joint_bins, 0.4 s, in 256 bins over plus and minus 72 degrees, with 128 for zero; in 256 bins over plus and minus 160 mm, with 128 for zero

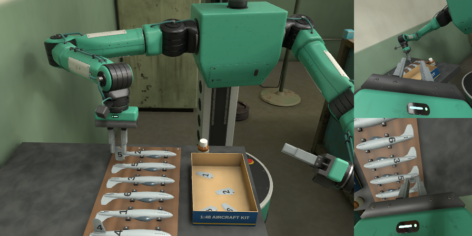R joints 74 83 -71 118 82 -88 -136, 486 -465 77, 16 -6 -99, -17 -99 3, 20. L joints 68 4 -58 38 -27 101 -126, 659 -51 154, -61 -77 17, -69 41 -60, 39. Torso joints 491. Camera 1199 -401 589, -85 12 -51, 15 99 0

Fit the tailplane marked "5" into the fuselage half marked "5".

126 128 127 128 127 129 130 42 128 128 128 128 128 128 128 91 128
